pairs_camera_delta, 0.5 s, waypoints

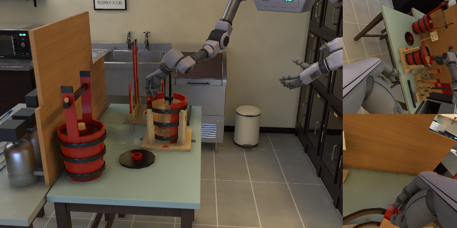R -97 -96 1825, -9 98 15, -82 -16 54, 9, tips 15 33 125, 21 57 126, 5 56 125, -12 43 56, -28 40 51. L 543 -199 1690, -59 -22 78, 56 -80 20, 96, tips 15 12 123, 26 -105 124, 5 -106 125, -16 -106 122, -40 -102 103. Base. Camera 795, 0 -93 -37

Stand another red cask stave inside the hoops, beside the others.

R: position x=+0 y=-51 z=+3 rotation rx=+1.3 ry=-1.9 rz=-0.9 grip=+24 thumb thumb_x=+0 thumb_y=-10 thumb_z=+0 index index_x=+1 index_y=+14 index_z=+0 middle middle_x=+0 middle_y=+14 middle_z=+1 ring ring_x=+0 ring_y=-3 ring_z=+9 little little_x=+1 little_y=-2 little_z=+7 | L: position x=+0 y=+0 z=+0 thumb thumb_x=+0 thumb_y=+0 thumb_z=+0 index index_x=+0 index_y=+0 index_z=+0 middle middle_x=+0 middle_y=+0 middle_z=+0 | base forward=+0 left=+0 turn_left=+0.0
